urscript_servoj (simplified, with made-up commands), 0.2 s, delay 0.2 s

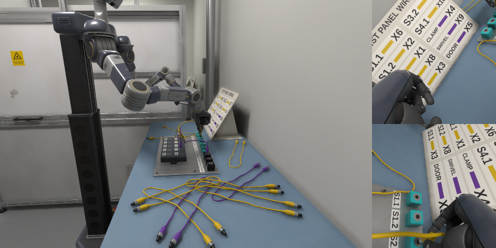R joints 43 54 -91 78 70 -47 -30, 529 -90 78, 6 -2 -100, 50 87 1, 1, tips 15 35 124, 16 58 125, 6 45 63, -10 43 56, -22 42 51. L joints 61 16 -35 113 37 -97 -36, 422 291 175, 0 0 -100, -91 42 0, 10, tips 17 -29 106, 17 -65 108, 7 -44 74, -10 -40 66, -21 -39 59. Torso joints 726. Base. Camera 395 -1159 405, 5 96 -26, 100 -5 -1
right: servoj([0.7442, 0.9503, -1.5816, 1.3657, 1.2176, -0.8209, -0.5210])
right: rq_move(252)
right: set_thumb([0.015, 0.035, 0.124])
right: set_index([0.016, 0.058, 0.125])
right: set_middle([0.006, 0.045, 0.063])
right: set_ring([-0.010, 0.043, 0.056])
right: set_little([-0.022, 0.042, 0.051])
left: servoj([1.0606, 0.2791, -0.6075, 1.9659, 0.6403, -1.6850, -0.6310])
left: rq_move(228)
left: set_thumb([0.017, -0.029, 0.106])
left: set_index([0.017, -0.065, 0.108])
left: set_middle([0.007, -0.044, 0.074])
left: set_ring([-0.010, -0.040, 0.066])
left: set_little([-0.021, -0.039, 0.059])
set_torso([0.726])
set_base([0.000, 0.000, 0.0000])

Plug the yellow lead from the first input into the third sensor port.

right: servoj([0.7414, 0.9405, -1.5838, 1.3522, 1.2170, -0.8109, -0.5317])
right: rq_move(255)
right: set_thumb([0.019, 0.059, 0.114])
right: set_index([0.020, 0.034, 0.114])
right: set_ring([-0.010, 0.042, 0.056])
left: servoj([1.0600, 0.2801, -0.6076, 1.9645, 0.6405, -1.6845, -0.6305])
left: rq_move(229)
